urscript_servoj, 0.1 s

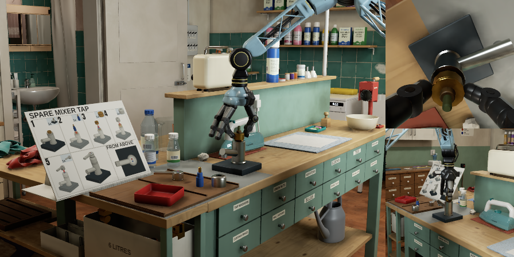R joints 2 44 33 94 -29 51 -22, 734 251 146, 1 0 -100, 43 90 0, 36, tips 0 -33 175, 30 98 175, 0 26 178, -30 97 176. Torso joints 570. Camera -390 1740 482, 66 -73 -17, -74 -67 0
servoj([0.0333, 0.7665, 0.5700, 1.6363, -0.5127, 0.8833, -0.3871])
rq_move(195)
set_thumb([0.000, -0.033, 0.175])
set_index([0.030, 0.098, 0.175])
set_middle([0.000, 0.026, 0.178])
set_ring([-0.030, 0.097, 0.176])
set_torso([0.570])

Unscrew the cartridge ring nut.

servoj([0.0894, 0.7953, 0.6597, 1.6302, -0.5901, 0.9236, -0.7452])
rq_move(220)
set_thumb([0.000, -0.013, 0.169])
set_index([0.030, 0.099, 0.175])
set_middle([0.000, -0.005, 0.165])
